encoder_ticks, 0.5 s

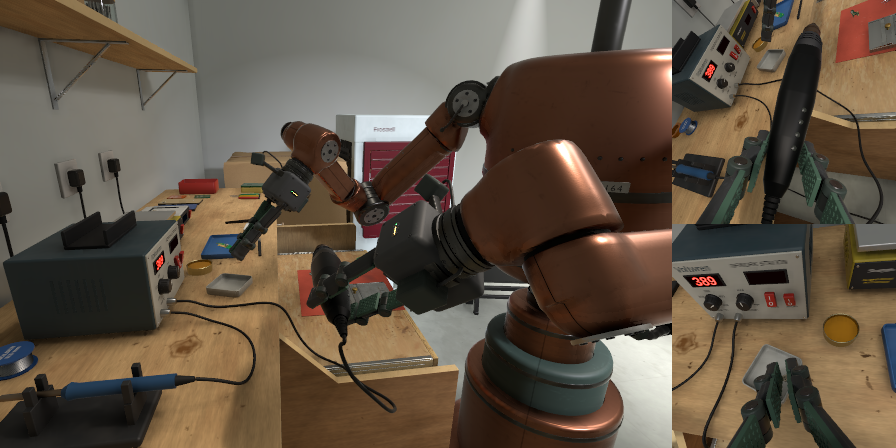R joints 9 40 26 116 -152 92 21, 561 -530 183, 59 -29 -75, -44 -90 0, 8. L joints 72 12 -43 43 -82 67 -122, 677 -208 218, -5 -78 -63, -54 55 -64, 37. Torso joints 347. Camera 1009 28 449, -78 -56 -29, -58 81 1
2149,2505,2347,3371,319,3089,2283,8,2870,2183,1564,2541,1111,2809,657,37,347

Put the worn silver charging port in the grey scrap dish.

2189,2505,2286,3307,286,3041,2310,8,2879,2182,1574,2486,1129,2829,640,27,347
